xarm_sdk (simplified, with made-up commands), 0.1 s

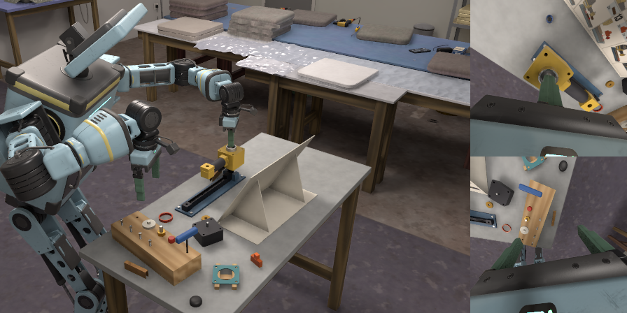R 418 -306 315, 0 0 -100, 0 -100 0, 110. L 539 270 168, 1 0 -100, 3 -100 0, 0. Base. Camera 854 -1395 1042, -15 86 -48, 98 19 2
right.set_servo_cartesian([418.1, -305.7, 314.8, 179.8, 0.2, -0.1])
right.set_gripper_position(850)
left.set_servo_cartesian([539.2, 269.6, 168.4, 179.9, -0.7, 2.0])
left.set_gripper_position(0)
base.move(0.0, 0.0, 0.0)

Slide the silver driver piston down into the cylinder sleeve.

right.set_servo_cartesian([419.1, -305.3, 315.3, 179.8, 0.2, -0.1])
left.set_servo_cartesian([539.2, 270.6, 146.4, 179.9, -0.3, 2.0])
base.move(0.1, 0.0, 0.0)
